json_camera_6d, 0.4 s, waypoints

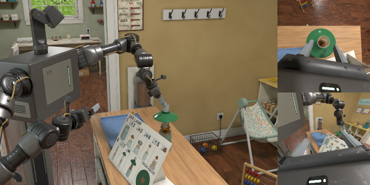R -231 72 1187, 24 -27 93, 93 -23 -30, 110. L 146 62 1640, 53 79 30, 4 33 -94, 66. Camera 1712, -1 -94 -34
{"right": {"position": [-0.231, 0.072, 1.187], "rotation": [-0.293, -0.937, -0.192, 0.927, -0.228, -0.299], "gripper": 0.110}, "left": {"position": [0.146, 0.062, 1.640], "rotation": [0.847, -0.511, -0.147, 0.038, 0.334, -0.942], "gripper": 0.066}}

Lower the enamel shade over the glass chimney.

{"right": {"position": [-0.230, 0.073, 1.187], "rotation": [-0.292, -0.937, -0.192, 0.927, -0.227, -0.299], "gripper": 0.110}, "left": {"position": [0.129, 0.034, 1.572], "rotation": [0.850, -0.506, -0.148, 0.038, 0.338, -0.940], "gripper": 0.110}}
